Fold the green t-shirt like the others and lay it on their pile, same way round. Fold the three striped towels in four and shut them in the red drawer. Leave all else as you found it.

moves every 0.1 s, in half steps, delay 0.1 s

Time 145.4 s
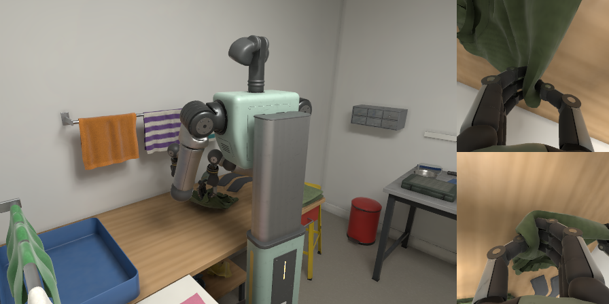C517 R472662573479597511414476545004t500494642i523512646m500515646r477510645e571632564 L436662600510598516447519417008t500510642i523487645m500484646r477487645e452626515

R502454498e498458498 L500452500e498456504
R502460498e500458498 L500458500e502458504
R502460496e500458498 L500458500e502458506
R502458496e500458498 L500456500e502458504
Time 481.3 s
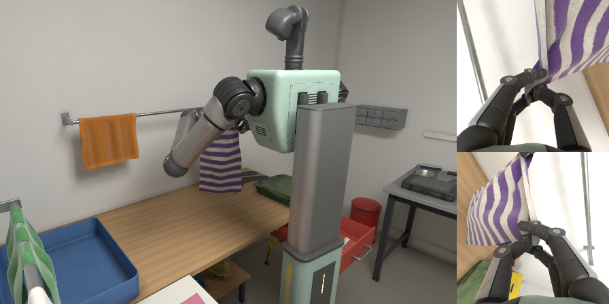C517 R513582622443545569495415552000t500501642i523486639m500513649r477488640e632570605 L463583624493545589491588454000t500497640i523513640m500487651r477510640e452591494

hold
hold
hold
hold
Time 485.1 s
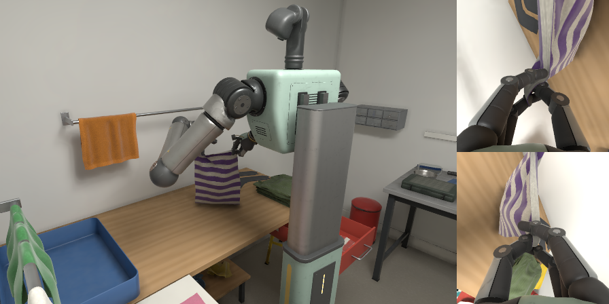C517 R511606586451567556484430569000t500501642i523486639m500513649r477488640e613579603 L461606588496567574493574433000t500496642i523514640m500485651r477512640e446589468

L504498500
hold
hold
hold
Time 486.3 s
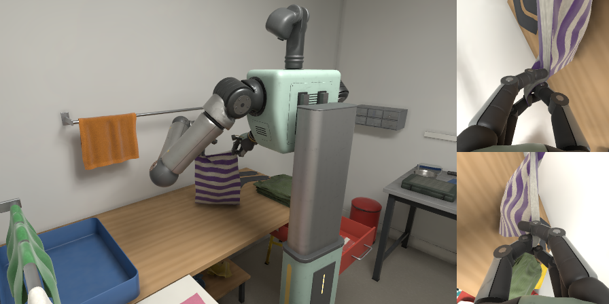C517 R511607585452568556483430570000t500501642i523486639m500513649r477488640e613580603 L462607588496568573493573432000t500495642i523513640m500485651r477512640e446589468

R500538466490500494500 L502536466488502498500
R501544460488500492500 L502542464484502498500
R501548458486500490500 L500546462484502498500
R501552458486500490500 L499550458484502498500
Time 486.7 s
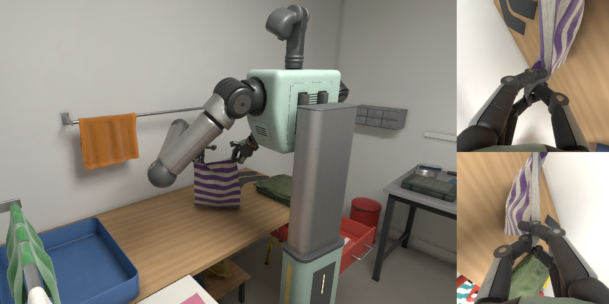C517 R510616578455575550479437575000t500501642i523486639m500513649r477488640e612586597 L461616581498575566493566425000t500496641i523514640m500485651r477512640e445588465

R499552456486500490500 L501554454482502500500
R499554454486500488500 L499554454482502500500
R501554454484500488500 L499554456482502500500
R501552458484500490500 L501554458484502500500
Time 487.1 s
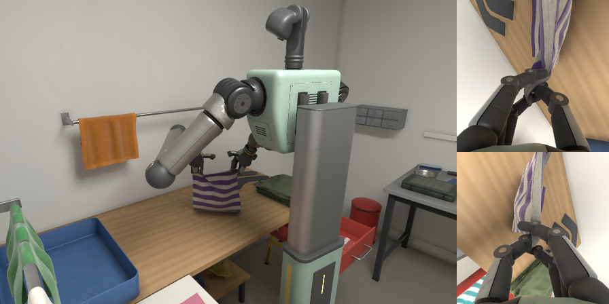C517 R510628569462583541474448581000t500502642i523486639m500513649r477488640e610595587 L461628571499582557492556418000t500496641i523514640m500485651r477512640e445587460

R499550460486500490500 L501550460484502500500
R502546464488500490500 L502546462486502500500
R502542468488500492500 L500540468488502500500
R502534472490500494500 L502534472490502500500
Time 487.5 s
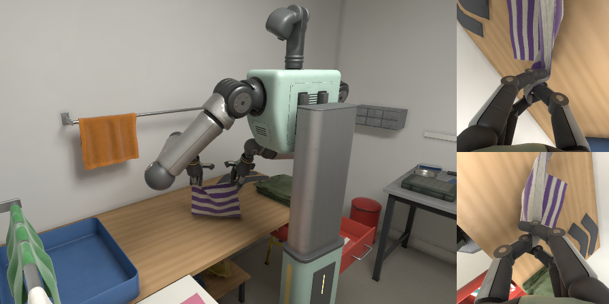C517 R509640560469590531471460587000t500502642i523486639m500513649r477488640e610603574 L460639562500589546491546412000t500495641i523514640m500484652r477512640e446587457

R502526478492500494500m500473489 L502528478490502500500
R502514488 L502516488
R504506496
hold
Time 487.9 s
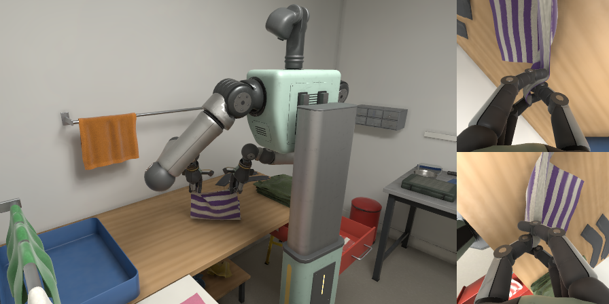C517 R509646555473593525469467589000t500502642i523486639m500513650r477488640e610607566 L460646558500591541489540409000t500495641i523514640m500485651r477512640e446587456

Rm500473488
hold
hold
hold
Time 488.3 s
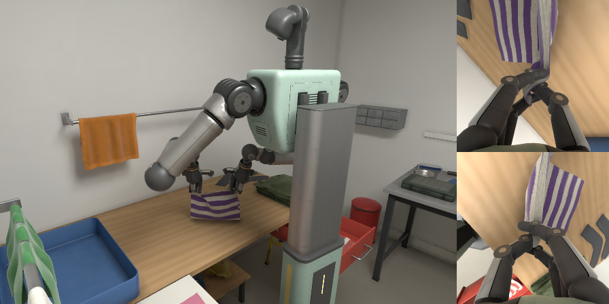C517 R509646555473593525469466589000t500502642i523486639m500513650r477488640e610606567 L460646558500591540489540409000t500495641i523514640m500485652r477512640e446587456

hold
R502498500
hold
hold
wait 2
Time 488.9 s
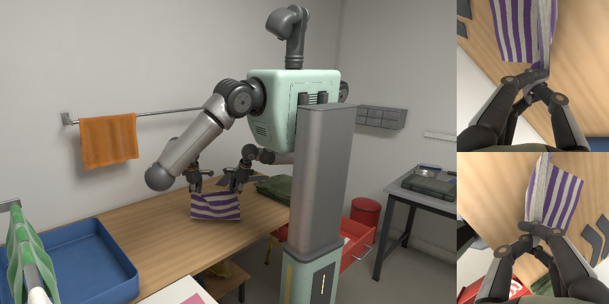C517 R509646555473593526469466589000t500502642i523486639m500513650r477488640e610606567 L460646558500591541489540409000t500495641i523514640m500485652r477512640e446587456

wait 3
R502500512 L502498510498500502500
R500500528498502500500 L500500522496500502500
R498502536496502498500 L500500530494502500500e489498548
R499504540496502498500 L498502534494502500500e479488554
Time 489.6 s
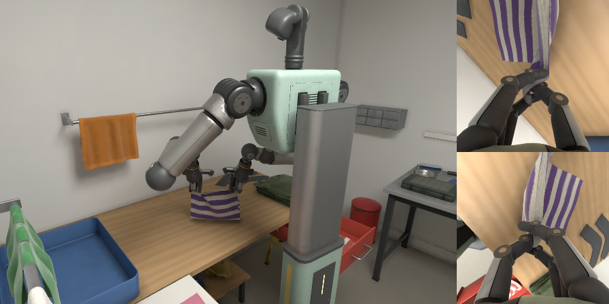C517 R508646558473593525469467589000t500502642i523486639m500513650r477488640e611607564 L460646560500592539489539409000t500495641i523514640m500484652r477512640e446588459

R499506542498502498500 L498504536494502502500e479486558
R499508544498504498500 L500506538492502502500e483488562
R499508546498504498500 L499508540492502502500e485486564
R499512550496504498500 L499510542492502500500e487484566
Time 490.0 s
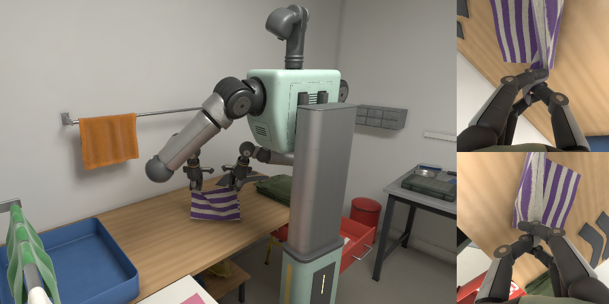C517 R508648568475594523471470591000t500502642i523486639m500513650r477488640e611609557 L459647568500594534487534407000t500495641i523513640m500484652r477512640e442585472

R499514548496504498500 L499512544492502500500e491484568
R501518546496504496500 L499514546490502502500e495482572
R501520546494504492500 L501518544490500502500e499482572
R501524546492504490500 L501522544490500502500e503484568
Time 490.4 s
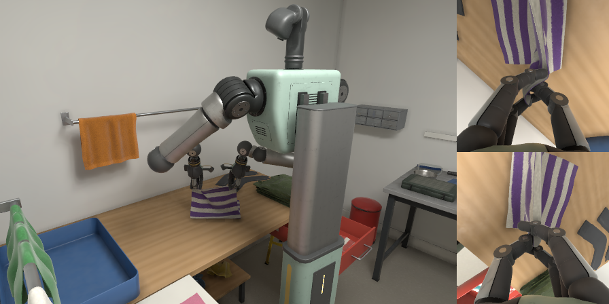C517 R507651579478595521472474592000t500502642i523486639m500513650r477488640e608611549 L458651578499596528486528405000t500495641i523513640m500484652r477512640e440581487

R501530542490504490500 L501528544490500502500e513492566
R503534540490504490500 L501532542492500502500
R502536538492506490500 L503534540492500500500
R502536536492506492500 L502536536492500500500
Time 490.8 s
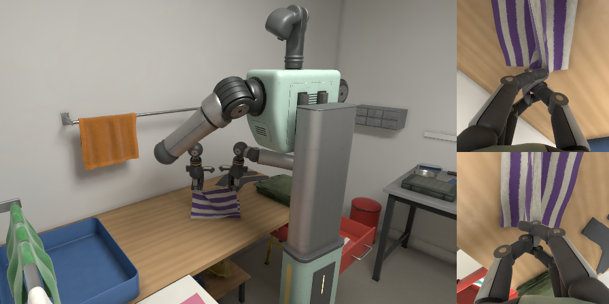C517 R507658588486598513474483595000t500502642i523486639m500513650r477488640e598612545 L458657588498598521486520403000t500494641i523513640m500484652r477512640e443580501

R500538532492504492500 L500540534494500502500
R500542530492504492500 L500542532496500502500
R502542526494504492500 L500542528496500502500
R502540524494504494500 L502542526t500483488
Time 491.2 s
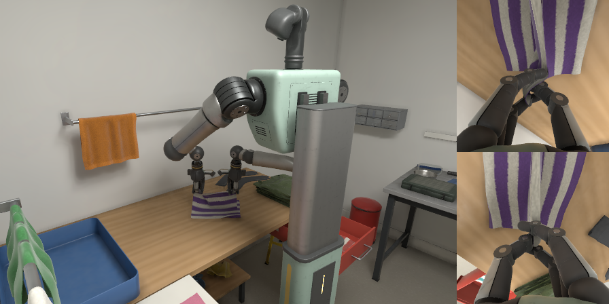C517 R507667596493599507476491597000t500502642i523486639m500513650r477488640e590610546 L458667596498599515486515402000t500495641i523513640m500484652r477512640e450580512

R502538520494502494500 L502540522
R500536516496502496500 L502538518500500500500
R502534516496502496500r500499500 L502536516
R502532514496502496500 L502534514500500502500
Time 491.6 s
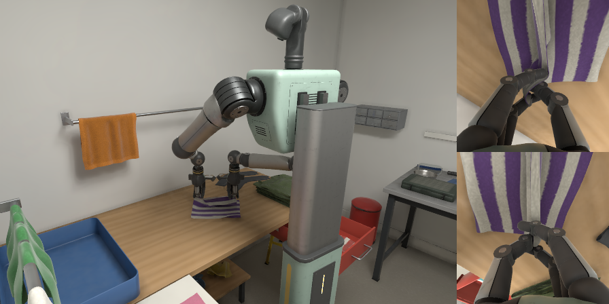C517 R507677601497600503478497598000t500502642i523486639m500513650r477488640e584609549 L459676601498599514486513402000t500495641i523513640m500484652r477512640e457580520

R502530512498502498500 L500530510
R502524508498502498500 L500524508
R502512504 L500514504
R502502500
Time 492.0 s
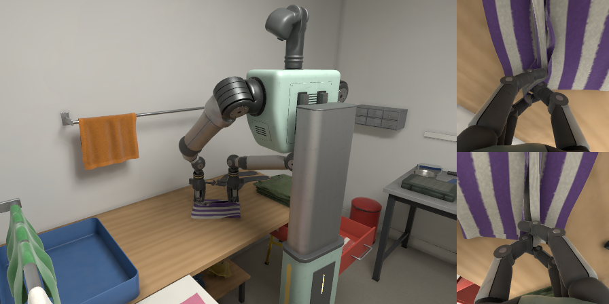C517 R507684603500600500479500598000t500502642i523486639m500513650r477488640e580607552 L459683604497599513486513402000t500494641i523512640m500484652r477512640e462580525

hold
L502496496
hold
hold
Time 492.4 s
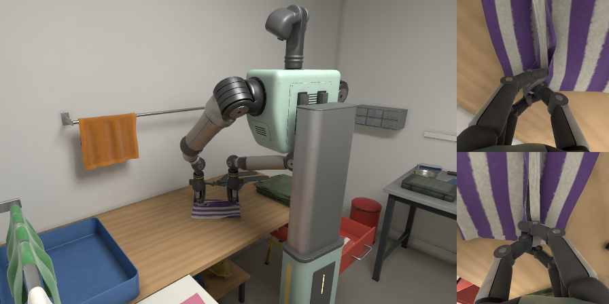C517 R507684603500600500479500598000t500502642i523486639m500513650r477488640e580607552 L459684604497599514486513402000t500495641i523513640m500484652r477512640e463580525

hold
R504498500
R504498502
hold
hold
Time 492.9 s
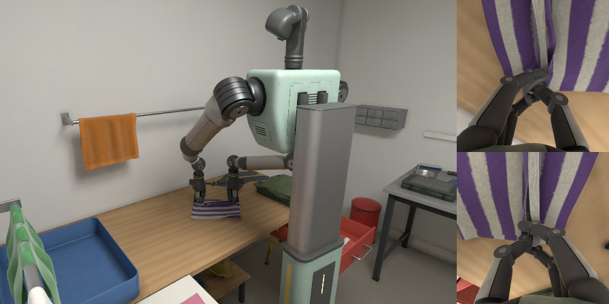C517 R507684604500600500479500598000t500502642i523486639m500513650r477488640e580607552 L459684604497599514486513402000t500494641i523512640m500484652r477512640e463580525

hold
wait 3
R506498504 L506498504
R510500512 L510498512
R512500516 L512496514
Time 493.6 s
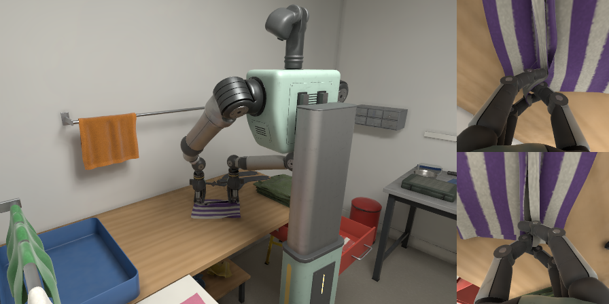C517 R508684604500600500480500598000t500502642i523486639m500513650r477488640e580607552 L459684605497599514486513402000t500495641i523512640m500484652r477512640e463580526

R512498514i500501501 L512496512t500484488i500501499m500531486
R508498508t500510492i500509504m500482492r500508503 L508498506t500494495i500493502m500522490r500492503
Rt500490500i500521506m500497496r500521505 Lt500514503i500480505m500504496r500479506
Rt500476502i500532507m500508497r500533506 Lt500527504i500468506m500491497r500474506
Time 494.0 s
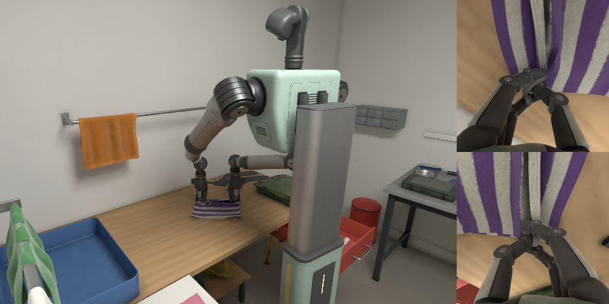C517 R510684607500600500479500598000t500501642i523490641m500513649r477491641e580607553 L461684608497599513486513402000t500495641i523509641m500484651r477509641e467579529

Rt500473503i500525504m500510497 Lt500529506m500490496r500472504
Rt500476503i500519503m500511499r500519503 Lt500527502i500481502m500491496r500481502
Rt500489501i500510501m500506500r500509501 Lt500513500m500497498r500488501
Rt500497500 Lt500504498r500493500
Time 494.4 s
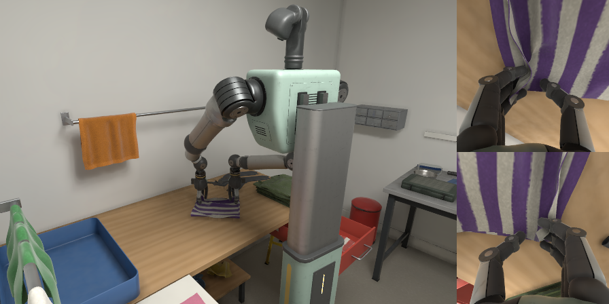C517 R510684607500600500479500598029t500476645i523519646m500522646r477520647e580607553 L461684607497599514486513402030t500523646i523480647m500476647r477481646e467579529

Ri500503500 L502496498i500498500r500495500
hold
Lm500501500
Lr500498501
hold
Lm500501500r500501500
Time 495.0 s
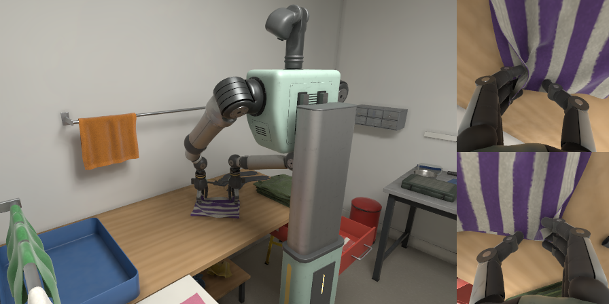C517 R510684607500600500479500598031t500475645i523523647m500523646r477523647e580607553 L461684608497599514486513402030t500525645i523477647m500477647r477475647e467579529

hold
R502498500t500498500i500502500m500502500r500502500 L502498498t500502500i500497500m500498500r500500499
R502498506t500496500i500504500m500504500r500504500 L502498506t500504500i500496500m500496500r500497500
R502498514t500498500i500502500m500501500r500502500 L502498514t500502500i500498500m500498500r500499500
R502498522504500502500t500496500i500504500m500504500r500504500 L502496522504500502500t500504500i500496500m500496500r500496500
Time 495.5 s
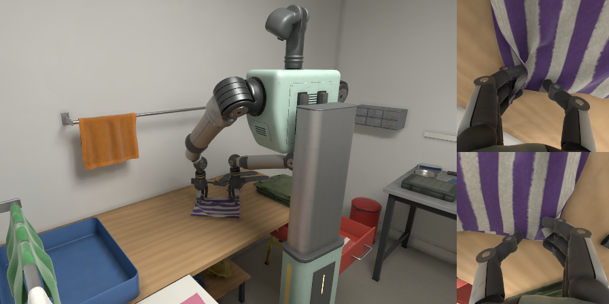C517 R510684608500600500479500598035t500473645i523525647m500526646r477525647e580607554 L461684609497599514486513402034t500527645i523475647m500475647r477475646e468578531

R504498528506500506500t500499500i500502500m500501500r500501500 L504496526508500502500t500502500i500498500m500498500r500498500
R504496532508500506500t500495500i500505500m500505500r500505500 L504496528508500502500t500505500i500495500m500495500r500495500
R502496532508500506500 L504494530510500502500r500497500
R504494534508500508500t500497500m500503500 L504490532512500504500
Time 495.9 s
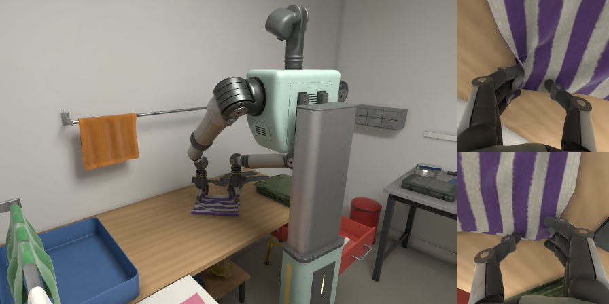C517 R510684615497600505479495598041t500470645i523528647m500528647r477528647e581606556 L461684615496598518486518403041t500530645i523472647m500471647r477471646e472576535

R504488534510500508500t500499500i500501500m500501500r500501500 L502486532512500504500r500499500
R502474526510500506500t500497500i500503500m500503500r500503500 L504472526512500502500t500503500i500497500m500497500r500497500
R502458520508500506500t500498500i500502500m500501500r500501500 L502456518510500502500t500502500i500498500m500499500r500498500
R502440506506500506500t500495500i500505500m500505500r500504500 L500440502508500502500t500505500i500495500m500496500r500495500
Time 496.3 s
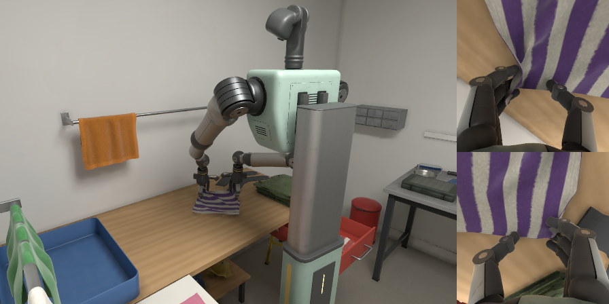C517 R511680622492599511480487597046t500468645i523531647m500531647r477531647e583607557 L462680623494596527485526404047t500533645i523469647m500468647r477469646e473576535

R500426492504500504500t500499500i500501500m500501500r500501500 L502426490506500502500t500502500i500498500m500499500r500498500
R500426478t500496500i500504500m500504500r500504500 L502424476t500505500i500496500m500495500r500495500
R500432474t500495500i500505500m500505500r500505500 L502430472t500505500i500496500m500495500r500495500
R502460482 L502460480t500504500r500496500
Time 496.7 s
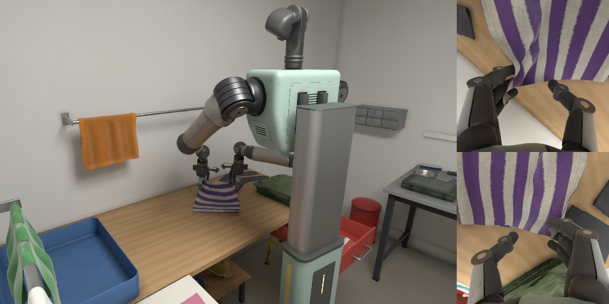C517 R510665620489598514480484597052t500465645i523534647m500534647r477534647e587608554 L461665620493595530485529405053t500536645i523465647m500465647r477465646e460578525

R502486492m500503500 L502486494
L502498500
hold
hold
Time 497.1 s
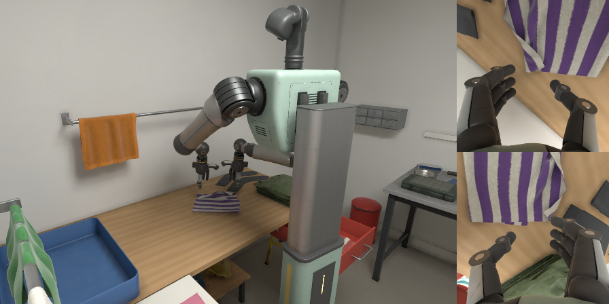C517 R510662618490599514480485597059t500461645i523538647m500538647r477538647e588608554 L461662619493595530485529405059t500539645i523463647m500462647r477463646e457577523

hold
hold
R500498498
R500498498
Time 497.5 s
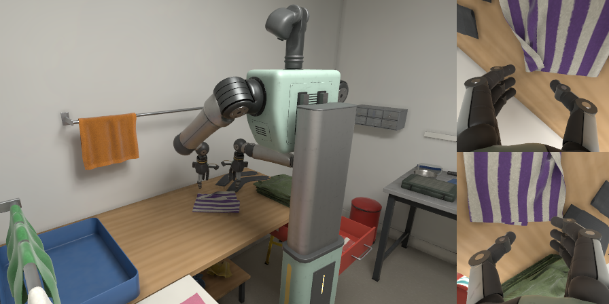C517 R510662618490599514480485597059t500461645i523538647m500538647r477538647e588608554 L461662619493595530485529405059t500539645i523463647m500462647r477462646e457577523

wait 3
R500498498
R498498496 L500498494 B501500498
R496498492500498500500 L496498488500498500500 B502500496
R492498488500496500500 L492498482500496500500 B503500493
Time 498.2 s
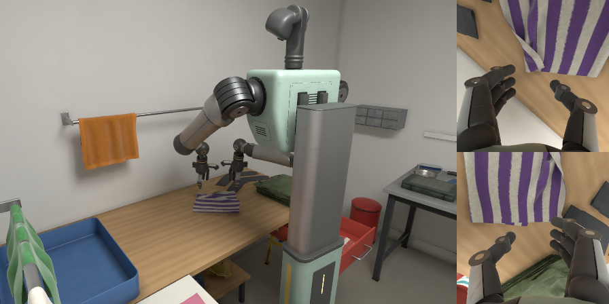C517 R510661618490599514480485597059t500461645i523538647m500538647r477538647e587608554 L461662619493595530485529405059t500539645i523463647m500462647r477462646e456578523

R488498484500496500500 L488498476500496500500 B504500489
R484498480500494500500 L486500470500496500500 B505501486
R482500476500494500500 L484500466500494500500 B506501485
R480498474500492500500 L479498460500492500500 B506501483
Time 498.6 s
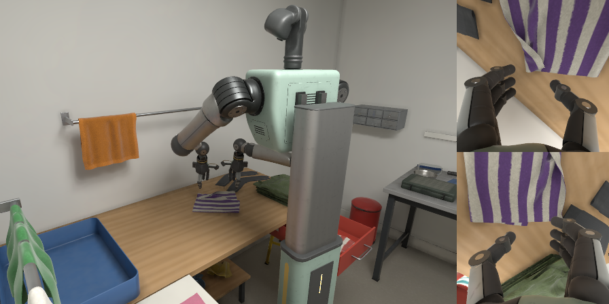C517 R510661618490599513480485597059t500461645i523538647m500538647r477538647e587608554 L461662619494595530485529405059t500539645i523463647m500462647r477462646e453579523

R478498472500492500500 L475498456500492500500 B507501481
R476498468500492502500 L475498454500492500500 B508501479
R476498468500492502500 L475498452500492500500 B509500478
R474500468500490500500 L475498452500492500500 B509500477
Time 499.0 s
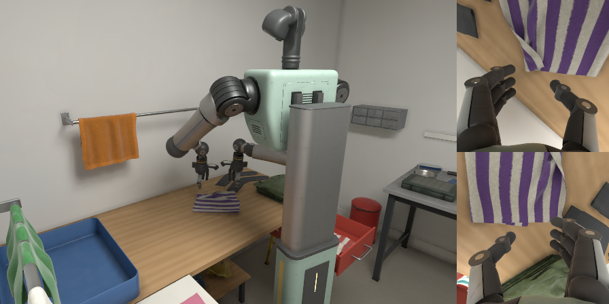C517 R510661618490599514480485597059t500461645i523538647m500538647r477538647e588608554 L461662618493595530485529405059t500539645i523463647m500462647r477462646e448581523

R476498468500492500500 L475498454500490500500 B508501478
R476498468500492500500 L475498454500490500500 B508501478
R476498468500492500500 L477498452500492500500 B508501479
R476498470500492500500 L477498456500492500500e478494470 B508501480
